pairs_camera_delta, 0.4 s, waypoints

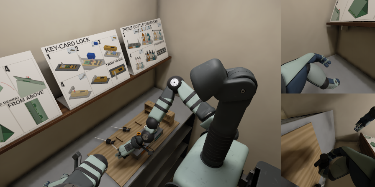R -105 333 903, -41 44 79, -77 30 -57, 26, tips 13 19 104, 21 58 105, 6 58 105, -8 34 51. L -330 342 641, -46 19 87, 79 -36 49, 47, tips 12 -9 104, 20 -69 105, 6 -69 105, -8 -34 55. Base. Camera 866, -1 -83 -56

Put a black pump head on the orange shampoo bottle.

R: position x=+26 y=-90 z=-31 rotation rx=-24.6 ry=+12.9 rz=+6.9 grip=-14 thumb thumb_x=+2 thumb_y=+19 thumb_z=-5 index index_x=-2 index_y=-10 index_z=-3 middle middle_x=-1 middle_y=-9 middle_z=-3 ring ring_x=+0 ring_y=+1 ring_z=-3 | L: position x=+1 y=-1 z=+1 rotation rx=-0.1 ry=+0.1 rz=-0.2 grip=+1 thumb thumb_x=+0 thumb_y=+0 thumb_z=+0 index index_x=+0 index_y=+0 index_z=+0 ring ring_x=+0 ring_y=+0 ring_z=-1 | base forward=+0 left=+1 turn_left=+0.0
